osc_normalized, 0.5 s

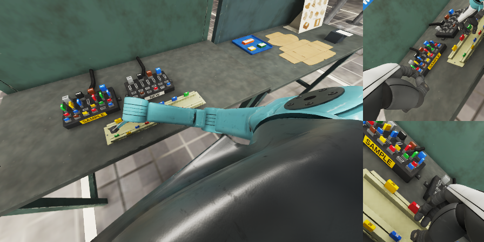R 485 -72 62, 8 -1 -100, 98 -16 8, 15, tips 15 32 124, 24 61 125, 7 61 126. L 365 303 238, 0 0 -100, -91 42 0, 0, tips 33 -78 95, 29 -110 121, 6 -40 64. Base. Camera 110 -42 528, 43 -33 -84, -61 -80 0

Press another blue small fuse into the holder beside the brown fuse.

[-0.106, 0.069, -0.055, -0.002, 0.010, -0.001, 0.70, 0.000, 0.000, 0.000, 0.000, 0.000, 0.000, 0.000, 0.000, 0.000, 0.000, 0.000, 0.000, 0.000, 0.000, 0.000, 1.00, 0.000, 0.000, 0.000, 0.000, 0.000, 0.000, 0.000, 0.000, 0.000, 0.000, 0.000, 0.000]
